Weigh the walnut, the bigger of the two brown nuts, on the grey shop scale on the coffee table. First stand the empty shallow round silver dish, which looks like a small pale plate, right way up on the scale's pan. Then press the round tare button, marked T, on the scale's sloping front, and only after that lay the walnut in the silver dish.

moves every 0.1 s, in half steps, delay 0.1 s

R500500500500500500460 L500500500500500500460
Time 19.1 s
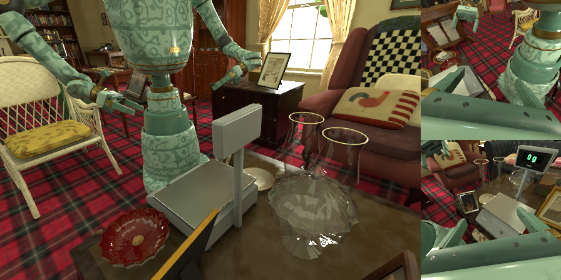C527 R432561436590544495505479402110e348474435 L503557495416547474489532594110e522514573

R502498500502502500460 L506500498498500498460
R504498498504508502460 L514502492496502494460
R506498494508516504460 L530504482492504486460
R510496490512524506460 L548508472488506478460
R514494488514528508461 L560510463486506474487
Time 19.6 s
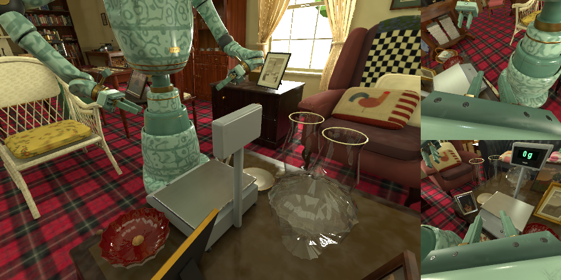C527 R433561435588546490497484401029e347474436 L508558492419552474493536593023e523513571

R514496488516532508500 L566512457484506470500
R514496486516532508500 L570512457484506468500
R514496488516532508500 L570512457482506468500
R514494488518534508500 L572512455482506468500
R514496486518534508500 L572512455484506468500
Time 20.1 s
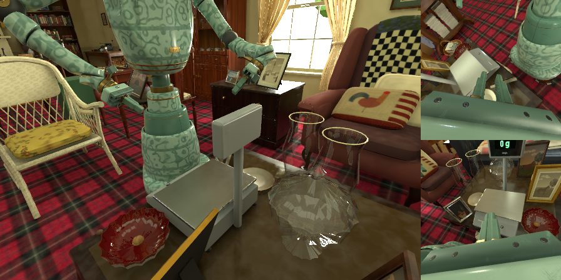C527 R437560432579555474470498405000e346475438 L526562481433567469511550586020e527509560

R512496486518534508500 L572510455484506468500
R512496488518534510500 L572510455482506468500
R512496490516534510500 L572510457482506468500
R512496490516534508500 L572510455482508466500
R510498490518532508500 L570508455484506468500
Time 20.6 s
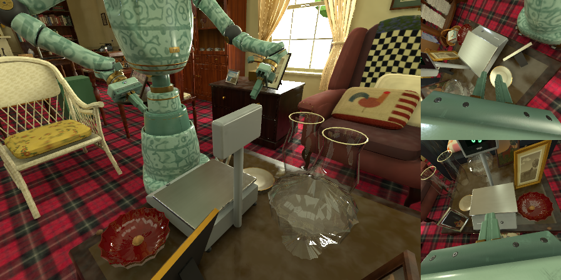C527 R440559429564566461442509419000e348478437 L545565469451578461532557576020e530503548

R512496490518532508500 L566508459484506470500
R512496490516532510500 L554506468486504476500
R512494492516532510500 L538504478490502482500
R512494492518534508500 L522502488
R512494492518534508500
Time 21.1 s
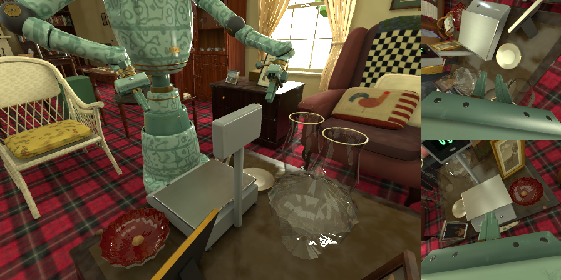C527 R443558426546577456420515442000e353484436 L559567461466582453547558567020e533494536

R512496490516532508500
R512496492514530508500 L500500500500500498500
R508496494512524506500
R506496496508518504500
R504496498504510502500
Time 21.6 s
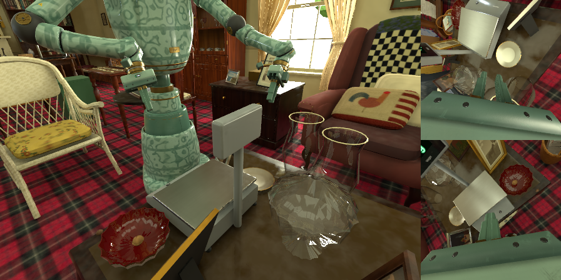C527 R446557424529586458407516468000e361491435 L559567460467582453548557567020e533493535

hold
hold
hold
R500502500 L498502500
R500508500e500510502 L498510500e498514500
R500518502e498524506 L500518500e498530502
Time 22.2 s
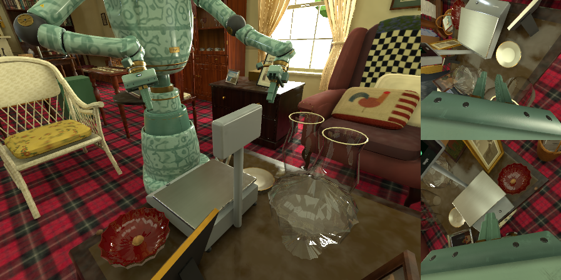C527 R447557424528586458406516471000e362492435 L559567460467582453548557567020e533493535

R498528502e496536510 L500528502e500544506
R500534500502500500500e496544510 L500536502e500552508
R500540500e498550512 L500542502500500502500e502556506
R500548502e498554512 L500548500e502558502
R500552502e500554512 L500554500e502558502
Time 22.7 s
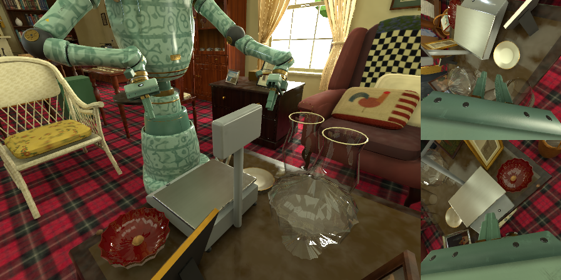C527 R446567424527587459406516471000e361501438 L559577461466582453547558567020e532505536

R500546500e500550508 L500548500e502560506
R500544500e500548506 L500544500e502560510
R500542500e500546506 L500542500e502560510
R498542502e500546506 L500542500e502560510
R500542502500500502500e500546504 L500542502e504560510
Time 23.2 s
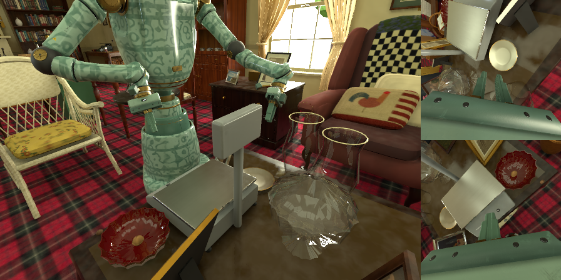C527 R446579424527587459406516471000e361515440 L559590460466582454547558567020e533521538

R500540502e502544502 L500542502e504558510
R500538500500500500500e500540500 L500538500e504556508
R500540500e498540504 L498540500e504556506
R500542500e498542504 L498542500e504554508
R500540502e500540502 L500540500e506554508
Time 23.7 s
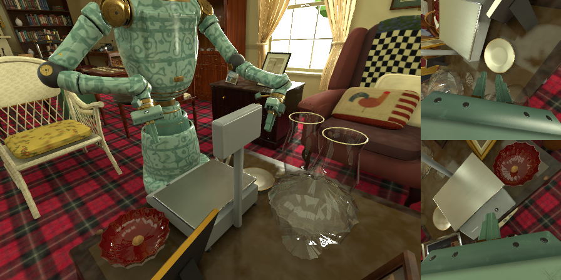C527 R446591424527587459406515471000e361526441 L559601461466582454547557567020e534536540

R500538502e500540502 L500538500e506554508
R500540500e500540504 L500540500e506554506
R500540500e500540504 L500540500e506554506
R500540502e500540504 L500542502e506554508
R500540502e500538504 L500540502e508552508
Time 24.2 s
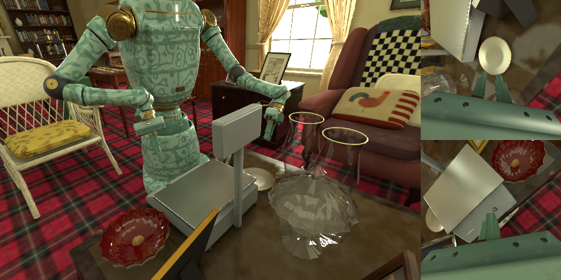C527 R446602424527587459406515471000e361537442 L559612460466582454547557567020e535551542

R500540500e500538504 L500540500e508550508
R498538500e500536504 L500536500e508550508
R500536500e498536504 L498536500e508550508
R500540500e500538506 L500540500e508550506
R500540502e500538506 L500540500e510550508
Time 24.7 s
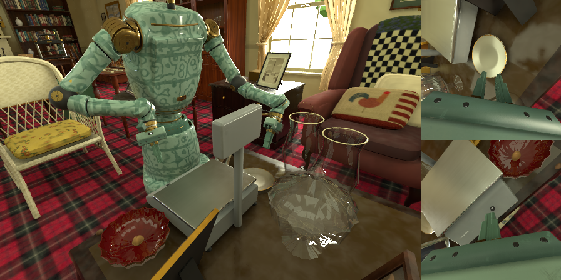C527 R446612424527587459406515471000e361548443 L559623461466582454547557567020e537564544

R500540502e500538506 L500538500e510550508
R500540500e500538508 L500538500e510548508
R500538500e500536508 L500538500e512548508
R502536500500500498500e500536508 L500534500e514546510
R502532500e498534508 L500530500e516544512
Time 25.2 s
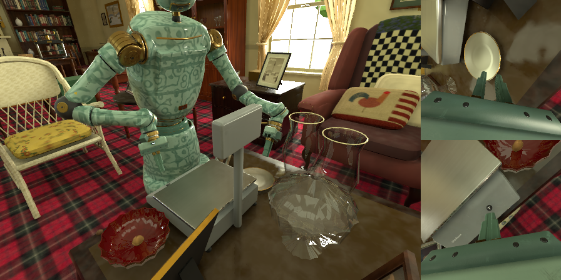C527 R446623424527587459406515471000e361558444 L559634460466582454547557567020e540578547

R500526500e498530506 L502524500e518542512
R500516500e498522508 L500516498e514528510
R500508500498500500500e498512512 Le510510508
Re500506512 L500498500498500498500
hold
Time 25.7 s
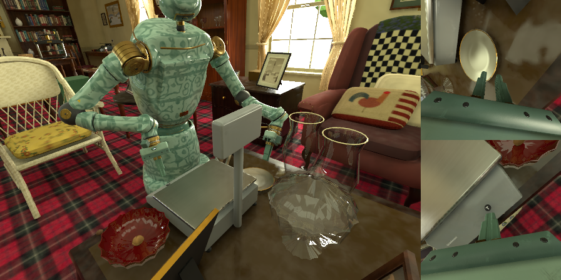C527 R447628424527587458406516471000e361565447 L559638460466582453548558567020e544586549

hold
hold
hold
L496506498
L494512496
L490518492
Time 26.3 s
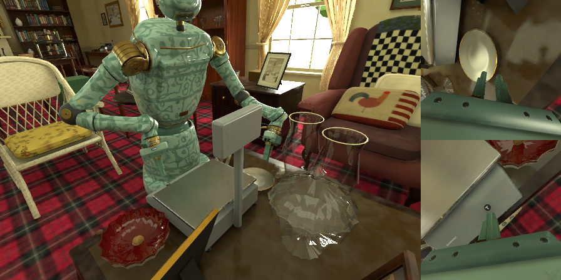C527 R446628424527587458406516471000e361565447 L559639460467582453548557566020e544586549

L486526490
L486532488502498500500
L484532486
L484530486
L484526486
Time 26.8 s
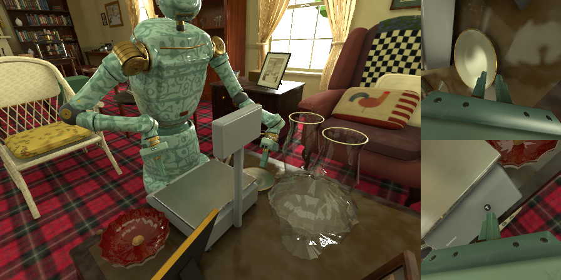C527 R446628424527587458406516471000e361565447 L555646457467582453547557567020e541587545

L488518486500500500500
L490510488
L492502490
L494502494
hold
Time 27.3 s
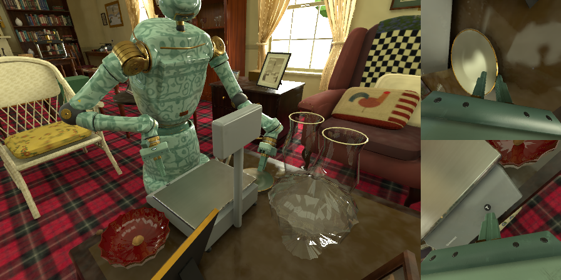C527 R446628424527587458406516471000e361565447 L553650454467582454547557567020e539588542

hold
L498502496500500500480
hold
hold
hold
hold
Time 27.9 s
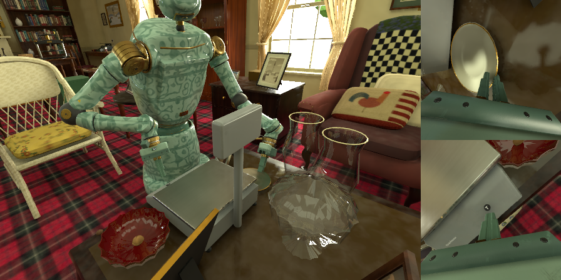C527 R446628424527587458406516471000e361565447 L552650453466582453547557567009e538588541

L500502504
hold
hold
hold
L502494504
L502482506
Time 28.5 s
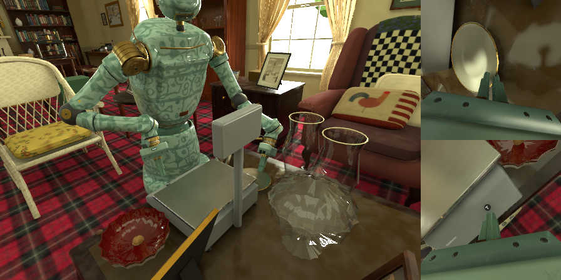C527 R446628424527587458406516471000e361565447 L552650453466581453546558567008e538588541

L504464508
L504448508
L504430508
L504416508
L504402506500500500500
